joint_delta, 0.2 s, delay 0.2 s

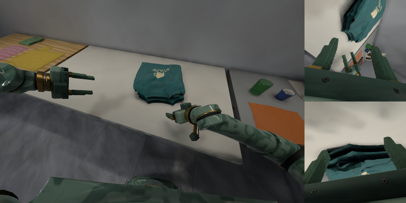R joints 48 40 -62 133 54 -99 81, 453 -96 54, 58 27 -77, -42 91 0, 97. L joints 10 98 -14 118 154 -34 -139, 471 303 185, 49 -71 -51, 41 -33 85, 59. Torso joints 279. Base. Camera 166 7 487, 62 5 -78, 8 -100 0

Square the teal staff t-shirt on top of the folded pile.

R489308480411504232748503 L501499499500501499499500 B500500500
